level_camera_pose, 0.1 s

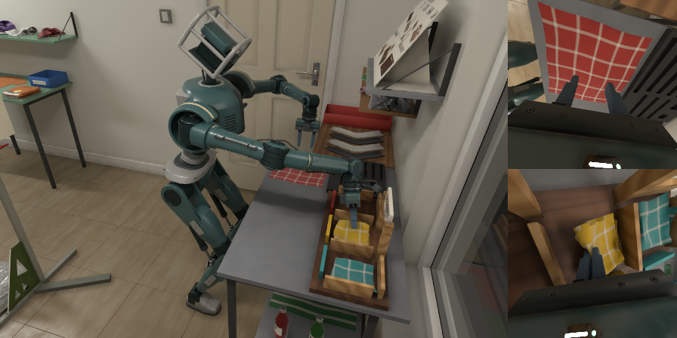R 374 806 943, 8 88 -46, -27 -42 -86, 3. L 259 754 1458, -5 99 -15, 96 1 -29, 50. Base. Camera 1629, 1 52 85, 100 -2 0
R593702486508588454473458414003 L565688615495599485596501471050 B500500500

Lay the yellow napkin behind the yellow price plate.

R594703489508588454473457414000
